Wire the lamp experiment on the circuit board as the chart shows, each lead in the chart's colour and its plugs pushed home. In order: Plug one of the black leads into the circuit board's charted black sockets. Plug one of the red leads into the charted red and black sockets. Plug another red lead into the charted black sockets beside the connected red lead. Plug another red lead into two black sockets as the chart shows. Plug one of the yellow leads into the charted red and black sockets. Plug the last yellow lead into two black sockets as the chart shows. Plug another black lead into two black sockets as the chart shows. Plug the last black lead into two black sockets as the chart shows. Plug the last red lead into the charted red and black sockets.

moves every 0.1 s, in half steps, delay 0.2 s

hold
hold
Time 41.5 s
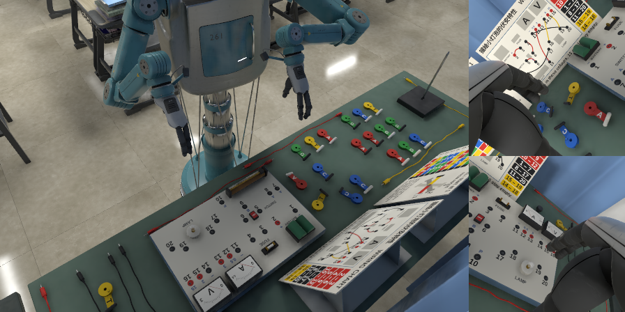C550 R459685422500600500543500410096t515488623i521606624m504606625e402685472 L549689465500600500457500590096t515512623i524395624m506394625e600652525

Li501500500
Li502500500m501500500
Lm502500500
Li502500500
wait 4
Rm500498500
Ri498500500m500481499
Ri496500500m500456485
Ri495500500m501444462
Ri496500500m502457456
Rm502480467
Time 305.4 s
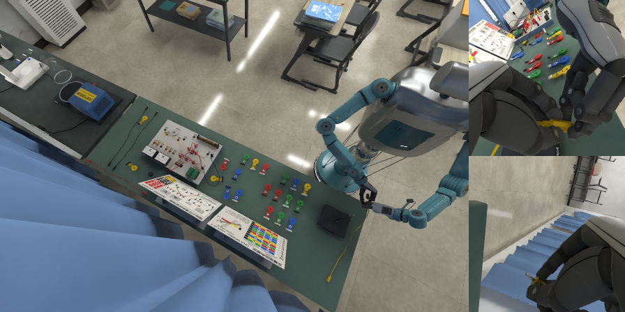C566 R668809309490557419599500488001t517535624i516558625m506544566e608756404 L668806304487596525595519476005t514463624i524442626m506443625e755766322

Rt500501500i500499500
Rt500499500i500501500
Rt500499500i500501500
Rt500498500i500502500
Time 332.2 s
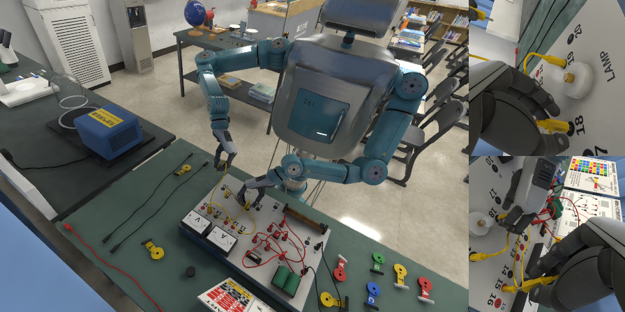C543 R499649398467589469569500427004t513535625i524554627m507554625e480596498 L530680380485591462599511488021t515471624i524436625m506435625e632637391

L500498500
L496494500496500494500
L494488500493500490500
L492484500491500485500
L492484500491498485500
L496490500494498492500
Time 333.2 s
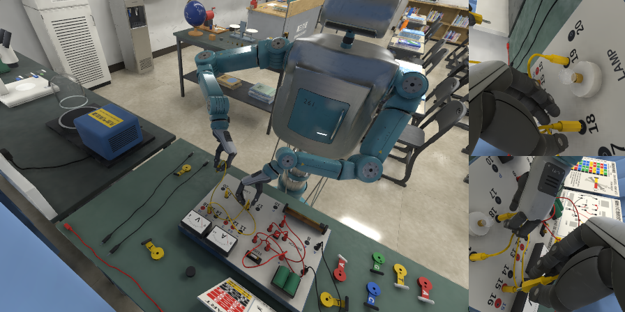C543 R499649398467589469569500427004t513535625i524554627m507554625e480596498 L528676380495589455599500488020t515471624i524436625m506435625e626634391

L500508500t500496500i500504500m500505500
L502514500t500496500
L502514500t500496500i500504500m500505500
L502510500t500496500i500504500m500505500
L500506500t500496500i500504500m500505500
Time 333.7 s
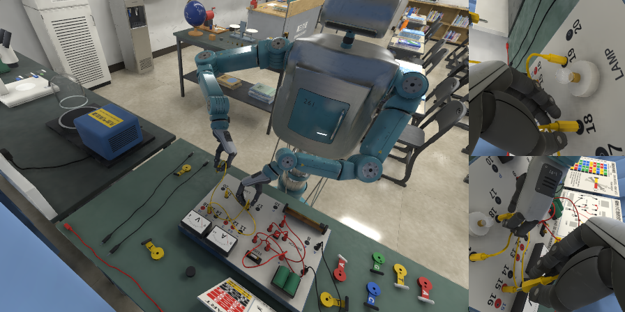C543 R499649398467589469569500427004t513535625i524554627m507554625e480596498 L528677380495589455599500488014t515468624i524439625m506439625e626634391

Lt500496500i500505500m500505500
Lt500501500i500499500m500505500
Lt501496499i499503499m500502499
Lt501488496i499506498m500505497
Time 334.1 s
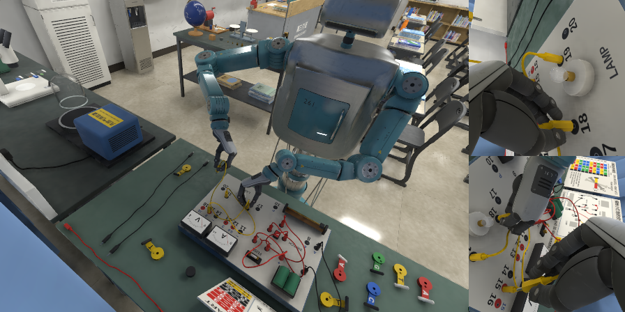C543 R499649398467589469569500427004t513535625i524554627m507554625e480596498 L528679380495589455599500488007t515465625i524442626m506444626e627634392

Lt502485496i499507498m500505497
Li499507498
Lt501487496
hold
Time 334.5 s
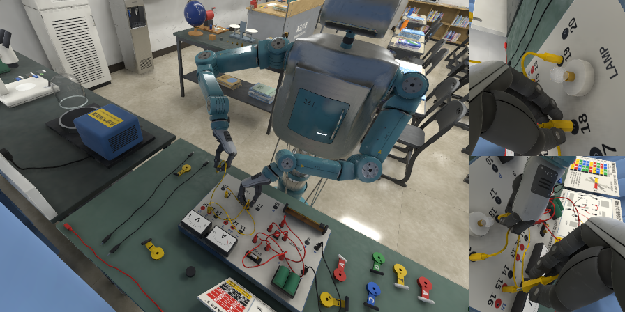C543 R499649398467589469569500427004t513535625i524554627m507554625e480596498 L528679380495589455599500488005t515464624i524443626m507446625e627634392

hold
L502504500t502485495i498509497m499507497
L502508500t502484495
L504514500t502483494m499508496
L504518498t502481493i498510496m499508496
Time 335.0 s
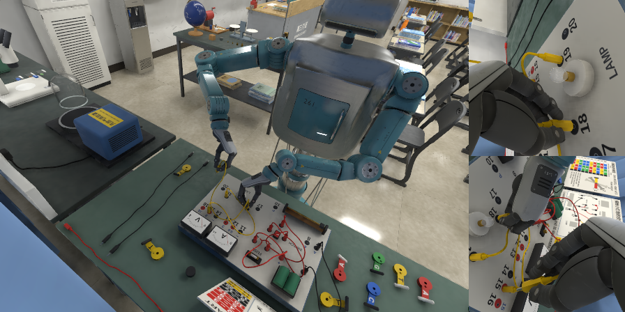C543 R499649398467589469569500427004t513535625i524554627m507554625e480596498 L529679380494589455599500488004t515463624i524443626m507446625e627634392

L506522498t503479492i497512496m499510495
L506526498t504478491
L508530498
L508534496
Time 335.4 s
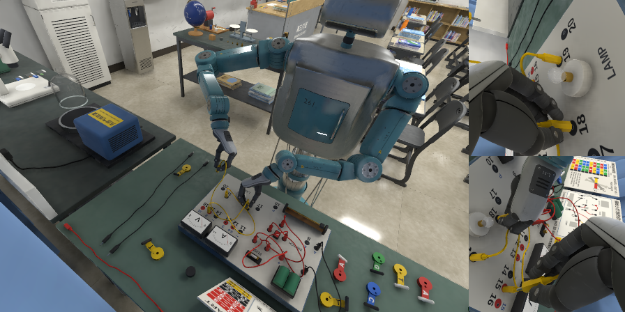C543 R499649398467589469569500427004t513535625i524554627m507554625e480596498 L528679380493589455599501488002t513463624i524444625m506447625e627635392

hold
hold
hold
L510524499
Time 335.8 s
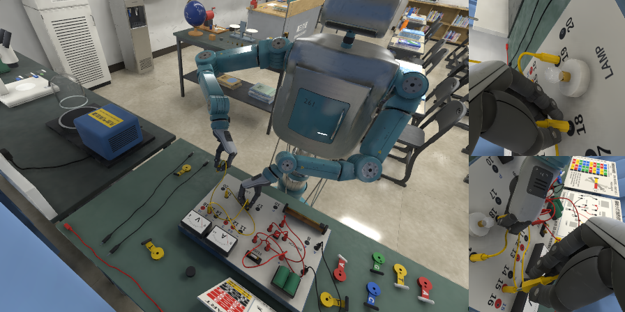C543 R499649398467589469569500427004t513535625i524554627m507554625e480596498 L528680380493589455599502488001t511462623i524444626m506448624e627635392

L510520499
L508522496
L508524496
L508526496
L508528496
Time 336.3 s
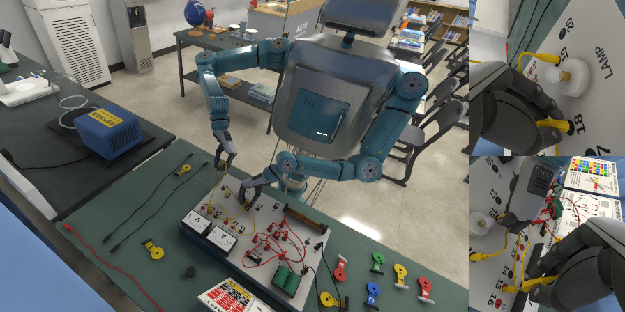C543 R499649398467589469569500427004t513535625i524554627m507554625e480596498 L528680380493589455599502488001t511462623i524443626m506448624e627635392

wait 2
L508524498
L508522498
hold
L508524498
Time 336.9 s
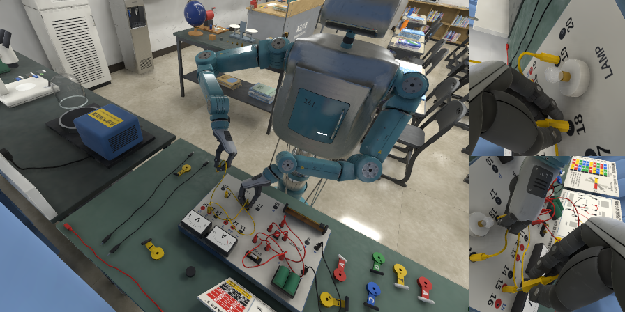C543 R499649398467589469569500427004t513535625i524554627m507554625e480596498 L528680380493589455599502488001t511461623i524443626m506448624e627635392

L508526498
L508528498
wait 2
L508522496t507476491i497513495m499510495
L510518495t507476490i497514494
L510516493
L509514490t507476490m499511494
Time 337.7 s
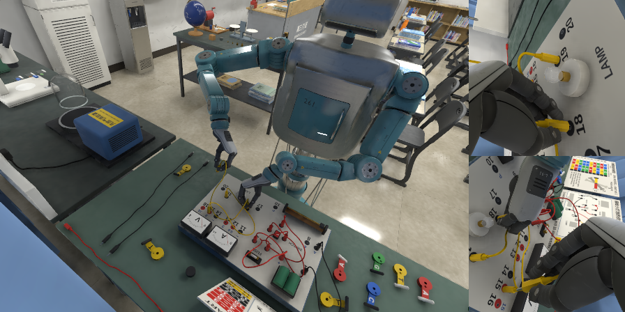C543 R499649398467589469569500427004t513535625i524554627m507554625e480596498 L528680380493589455599502488001t511461623i524443626m506448624e627635392

L508516492
L508520492
L506522492
L506526492
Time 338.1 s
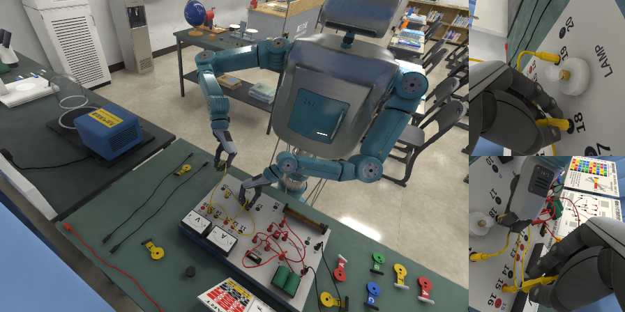C543 R499649398467589469569500427004t513535625i524554627m507554625e480596498 L529680380493589455599502488000t512460623i525442626m504450624e628635392

L508528492
L508532492
L508534492
L508532492
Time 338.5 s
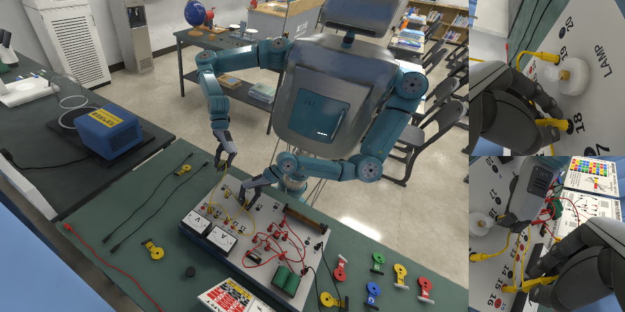C543 R499649398467589469569500427004t513535625i524554627m507554625e480596498 L529681380492589455599502487000t511459623i525442626m504451623e628635392

hold
hold
L506518496500500498500t507480492i497513495m501506497e502498496
L502506500500500500500t506492497i498505497m502499499
L500502500t505506500i499497499m502489501
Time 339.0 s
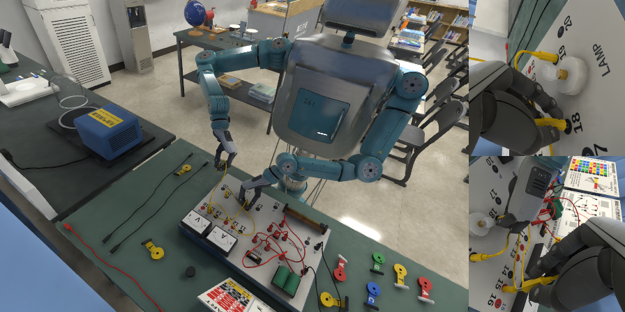C543 R499649398467589469569500427004t513535625i524554627m507554625e480596498 L529681380492589455599502488000t510459623i525442626m504451623e628635392

L498500502t504511502i499494500m501487502
L498498502t504512502i499495500m501484503
L498496502t502510501m501489502
Lt501504500m501496500
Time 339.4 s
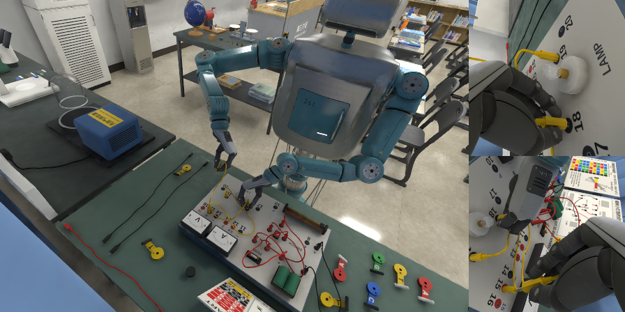C543 R499649398467589469569500427004t513535625i524554627m507554625e480596498 L529681379492589455599503488008t514464623i524439625m506443624e628635392

L500498500t499500500m500501500
L500494500t499498500
L500492500502500498500i500501500
L498486500504500496500t500499500
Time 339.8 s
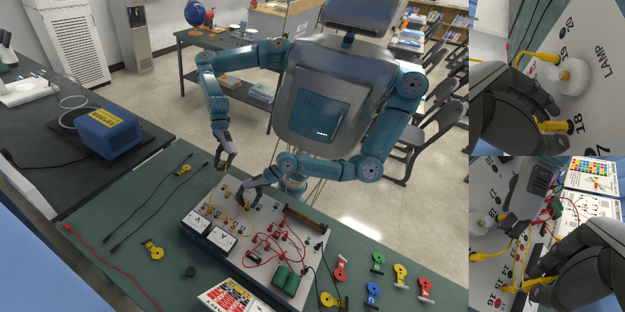C543 R499649398467589469569500427004t513535625i524554627m507554625e480596498 L529680380492589455599502487023t516472624i524435625m507434625e628635392

L496482500504500496500
L498484500
L500490500502500498500
hold
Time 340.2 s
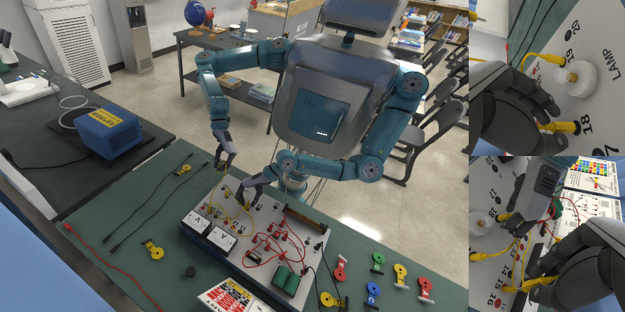C543 R499649398467589469569500427004t513535625i524554627m507554625e480596498 L528678380494590457599501488020t515471624i524436625m506436625e627633390

hold
hold
L500506500t500497500i500503500m500503500
L502510500t500495500i500505500m500505500
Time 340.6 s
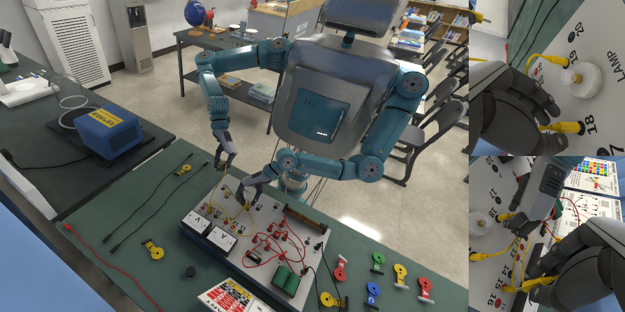C543 R499649398467589469569500427004t513535625i524554627m507554625e480596498 L528676380495591458599500488020t515471624i524436625m506436625e626633390

L502512502t500495500m500505500
L502510502t500495500i500505500m500505500
Lt500495500i500505500m500505500
Lt500495500i500505500m500505500
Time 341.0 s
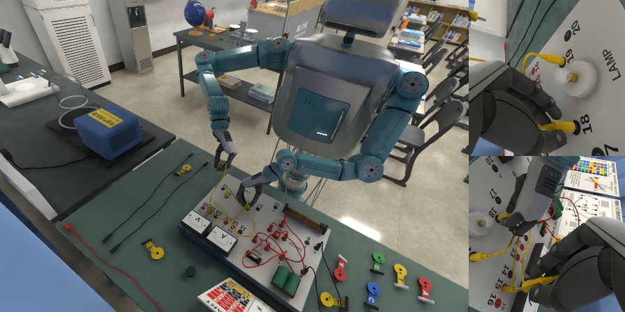C543 R499649398467589469569500427004t513535625i524554627m507554625e480596498 L528678380495591458599500488011t515466625i524441625m506440626e626633390

Lt500500499i500506500m500501500
Lt501491498i499504499m500505498
Lt502483494i498508497m500509496
Lt502479493i498508496m499510495
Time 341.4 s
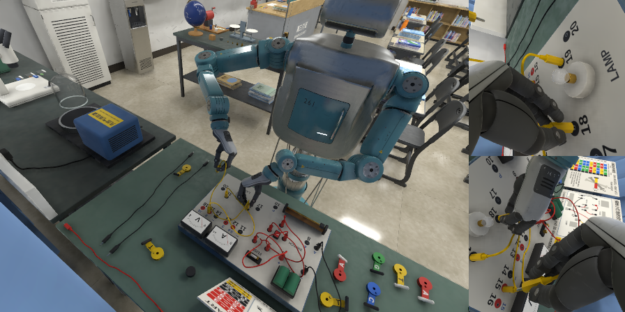C543 R499649398467589469569500427004t513535625i524554627m507554625e480596498 L528678380495591458599500488007t515466625i524445626m506443626e626633391

Lt501483494i498507497m499508496
hold
Lm500508496
Lt502483494m500509496
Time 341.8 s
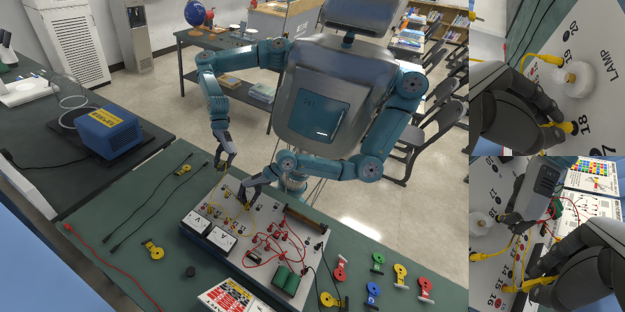C543 R499649398467589469569500427004t513535625i524554627m507554625e480596498 L529678380495591458599500488004t515463625i524445625m506444626e627633391

Lt502482494i498508497
L502504498t502480493i498509496m500510495
L502508498
L502512498t502479492i498510496m499511495
L504514498t503476490i498510496m499512494
L504516496
L504518496i497510496m499512494
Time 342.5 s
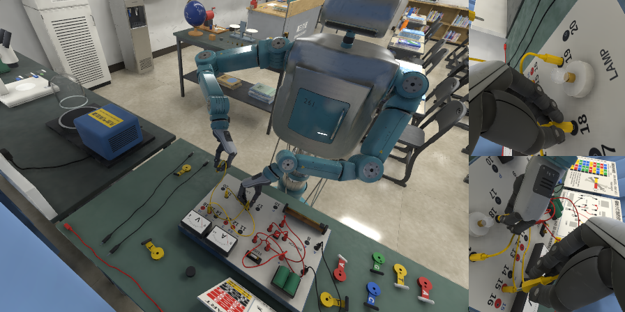C543 R499649398467589469569500427004t513535625i524554627m507554625e480596498 L529679380494591458599501487003t515463625i524446625m507444626e627634391

hold
hold
hold
L504516496
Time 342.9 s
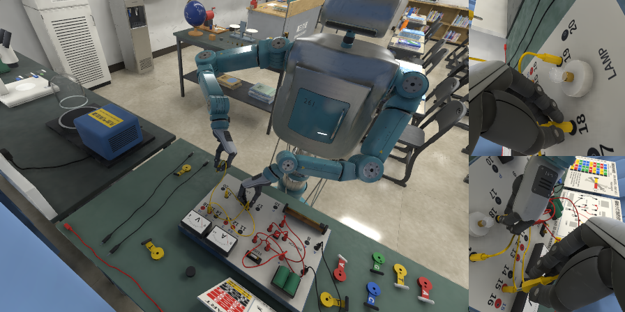C543 R499649398467589469569500427004t513535625i524554627m507554625e480596498 L529679380494590458599501487003t514463624i524446625m506443626e627634391

L506518496
L506522496
L506524496
L506520494
L508522494
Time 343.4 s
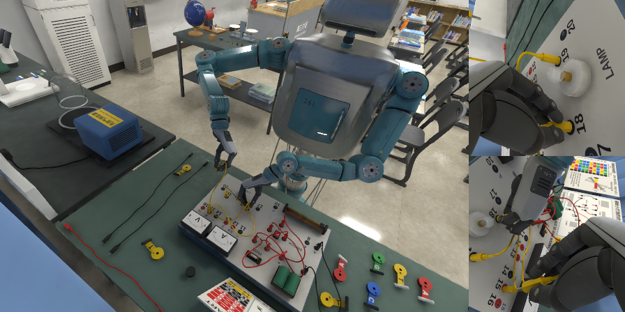C543 R499649398467589469569500427004t513535625i524554627m507554625e480596498 L529680380494591458599501487003t514463624i523445625m506443626e627634391

L508524494
L508528494
hold
hold
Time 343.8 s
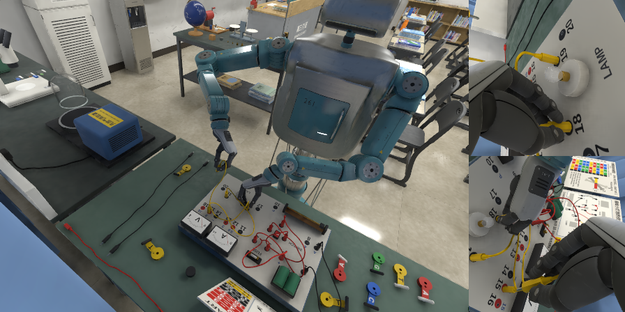C543 R499649398467589469569500427004t513535625i524554627m507554625e480596498 L529681380493590458599502487003t514462624i523445625m506443626e628634391

L504516496500500498500t503480492i498509496m500511495
L502506498t502490496i500502498m500504497
L500502500t502503499i500494500m500496499
R498500496 L500500500500500500500t501507500i500492500m500494499
R499504486500500496500 L498498502t501508501i500492501m500494500
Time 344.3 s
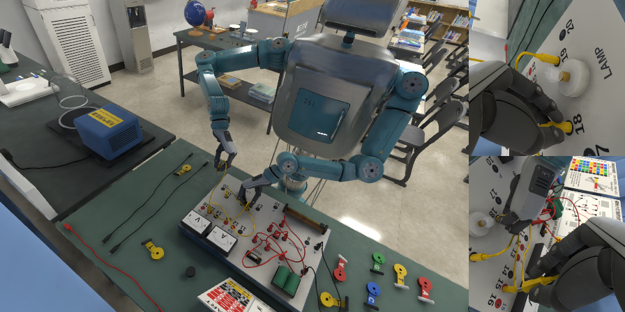C543 R499649398467589469569500427004t513535625i524554627m507554625e480596498 L529680380493590458599502487004t514463624i523445625m507443626e628635391

R498512470501500490500 L498496502i500494501m500495501
R497526440501500482500 L500490502t500502500i500498500m500498500
R494536416501500476500 L502482506
R493544403501500472500t502510497i498492497m500496498 L501466514i500501500m500501500
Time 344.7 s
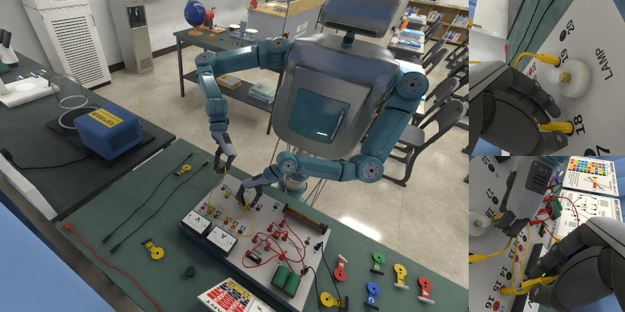C543 R498650395470590469568498427004t513535625i524554627m507554625e480597495 L529680380493590457599502487018t515470625i524436625m506437625e628635391

R493548407501500474500t503511497i498491497 L503448522
R496554432499500480500t503512497 L505428526
R498558458499502488500t503513496i498491497m499495498 L505420520500502500500
R499558482 L503428486500506498500
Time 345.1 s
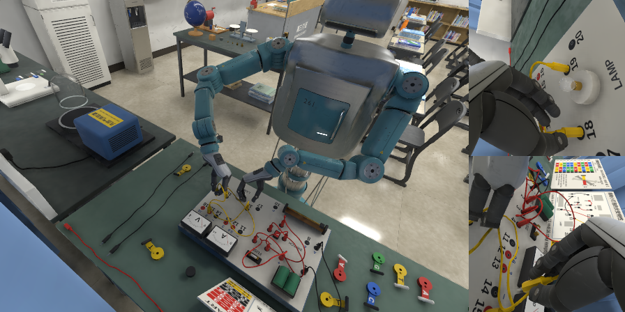C543 R498659375488595471567486427004t513535625i525554626m507553625e486605475 L529673383492590457599502487018t515470624i524436625m506436625e628634391

R498552494e517520485 L499442446498508498500
R498540500500500500500t503511497m500496498 L495456412498512498500
R498526500t502509498i497492498m500497499 L492468391498514498500
L492470387498514500500
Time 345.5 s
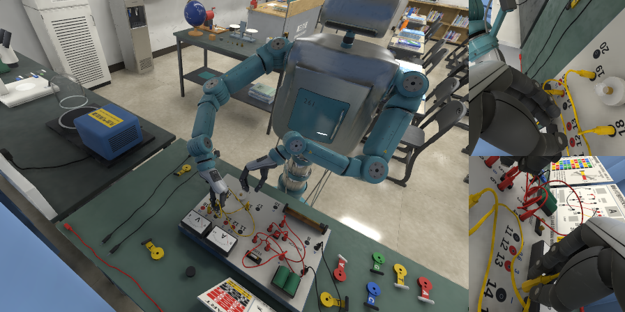C543 R498671370494595470566482427003t513535624i526554627m506553625e492612468 L530657380491590457599502483018t515470624i524437626m506437625e626629385

L493474398498512500500
R500500502 L494480424498508500500
L496488454498504500500
L499494478
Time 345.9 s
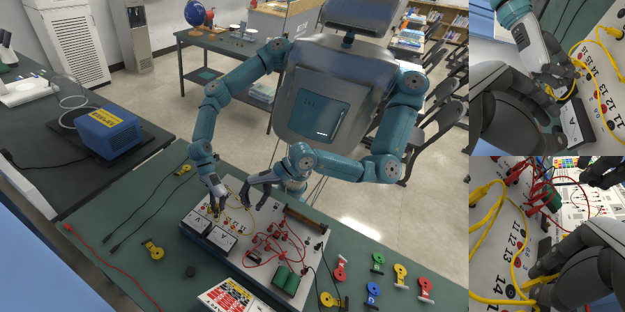C543 R498674370494595470566482427003t513535625i525554627m506553625e493613467 L528651357488589457596500473018t515470624i524437626m506437625e626619376

L500500494500502500500
hold
L500500500
R500502500
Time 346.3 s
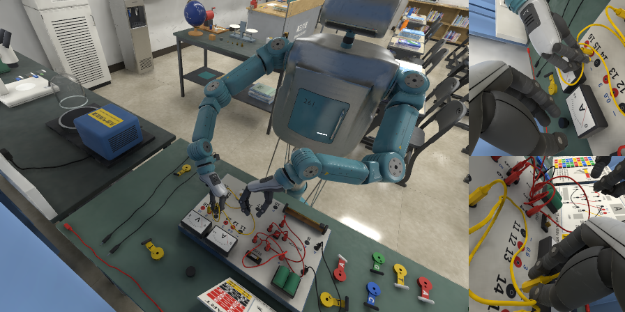C543 R498675370494595470566482427003t513535625i525554627m506553625e493613467 L527649351487589457596500471018t515470624i524437626m506437625e626616374

R498506500500500496500
R496508500500500492500
R496510500
R500510500
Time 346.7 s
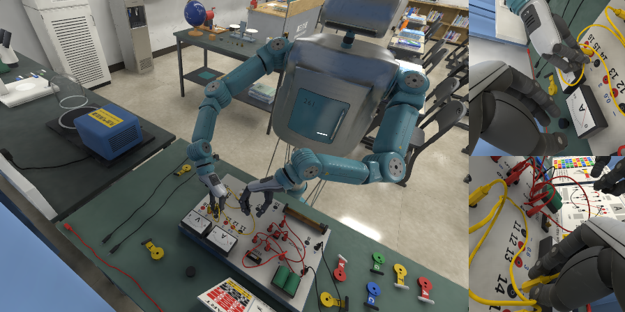C543 R497675370496595471565480427003t513535625i525554627m506553625e493614467 L528649351487589457596500471018t515470624i524437626m506437625e626616374

R502510500
R500508500
R498506500
R498506500
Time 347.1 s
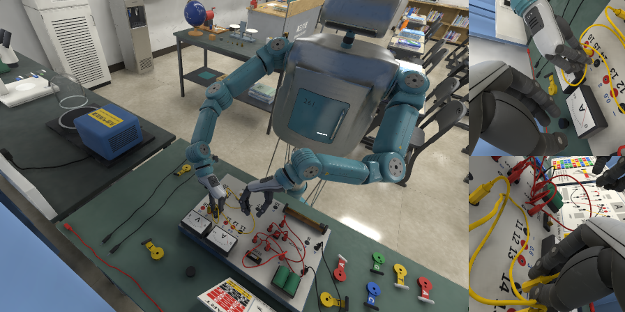C543 R497677370497596471565480427003t513535625i525554627m506553625e495615466 L528649351487589457596500471018t515470624i524437626m506437625e626616374

hold
Rt503511497i497491497m500496498
Rt503512497
Rt503513496i497490496m499495497
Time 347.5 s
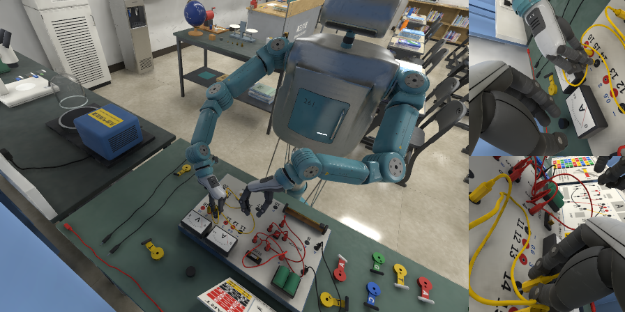C543 R497678370497596471565480427003t513535625i525554627m507553625e495615466 L528649351487589457596500471018t515470624i524437626m506437625e626616374

Rt503516495i497488496m499493497
R500508502t504523491i495485494m499490495
R500512502t504522492
R498514502t505523491i494485494m499491495
R496514502t505523491i495484494
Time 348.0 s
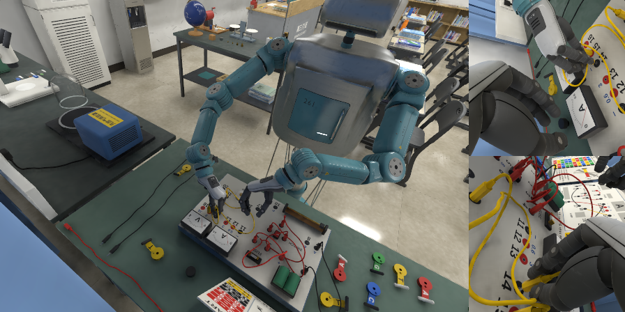C543 R497678370497596471565480427000t512537624i526553627m506551625e495615466 L528649351487589457596500471018t515470624i524437626m506437625e626616374

R498514502
R498514502
R496516502500500500500
R496520502
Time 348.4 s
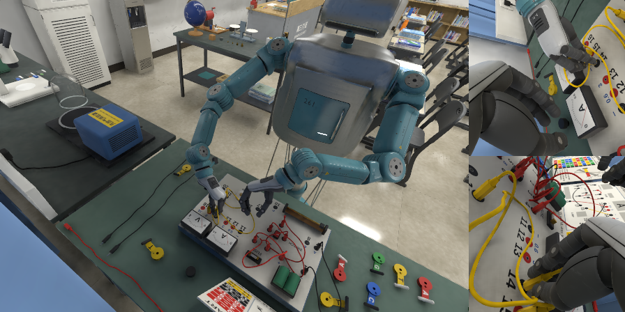C543 R497679370497595470565479427000t512540624i527554627m506549623e496616466 L528649351487589457596500471018t515470624i524437626m506437625e626616374

R496522502
R496526504
R496526504
R496528504
